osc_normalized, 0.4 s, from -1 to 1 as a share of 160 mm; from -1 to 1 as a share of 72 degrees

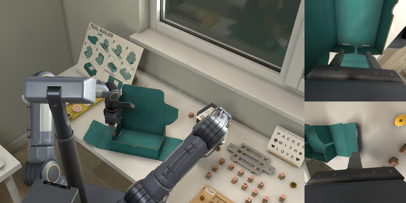R 480 -313 81, 0 41 -91, 0 -91 -41, 0. L 490 70 82, 1 -3 -100, -100 0 -1, 66. Base. Camera -648 -436 1343, 72 21 -66, 28 -96 0

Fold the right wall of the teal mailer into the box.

[0.063, -0.190, -0.171, 0.020, -0.001, -0.006, 1.00, 0.000, 0.000, 0.000, 0.000, 0.000, 0.000, -0.20, 0.000, 0.000, 0.000]
